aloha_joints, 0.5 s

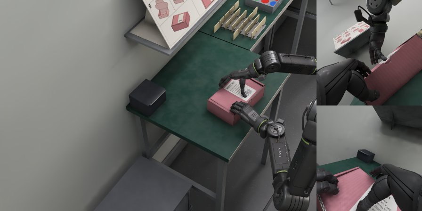R joints 17 20 -39 109 20 -55 39, 489 7 882, 8 45 -89, 95 23 20, 81, tips 13 -19 98, 18 89 104, 3 90 105, -11 90 102, -23 87 86. L joints -5 34 -51 117 -69 -42 90, 415 65 855, 70 -20 -69, -67 15 -73, 45, tips 13 -11 104, 18 -68 105, 2 -69 105, -10 -68 102, -23 -70 92. Torso joints 761. Base. Camera -74 1103 2234, 43 -49 -76, -80 -60 -8
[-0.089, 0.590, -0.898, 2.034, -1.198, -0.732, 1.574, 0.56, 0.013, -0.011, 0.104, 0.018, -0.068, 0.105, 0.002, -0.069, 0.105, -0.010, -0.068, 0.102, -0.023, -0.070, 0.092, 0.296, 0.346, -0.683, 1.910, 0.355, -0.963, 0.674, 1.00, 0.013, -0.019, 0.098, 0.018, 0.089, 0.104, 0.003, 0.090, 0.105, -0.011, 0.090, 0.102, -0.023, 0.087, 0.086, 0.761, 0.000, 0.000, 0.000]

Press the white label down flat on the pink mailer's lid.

[-0.087, 0.586, -0.900, 2.019, -1.170, -0.730, 1.570, 0.37, 0.013, -0.011, 0.105, 0.018, -0.066, 0.105, 0.004, -0.042, 0.096, -0.010, -0.068, 0.102, -0.023, -0.070, 0.092, 0.487, 0.297, -0.676, 1.616, 0.511, -0.865, 0.554, 1.00, 0.010, -0.014, 0.100, 0.018, 0.090, 0.104, 0.004, 0.089, 0.105, -0.010, 0.090, 0.102, -0.024, 0.088, 0.086, 0.760, 0.000, 0.000, 0.000]
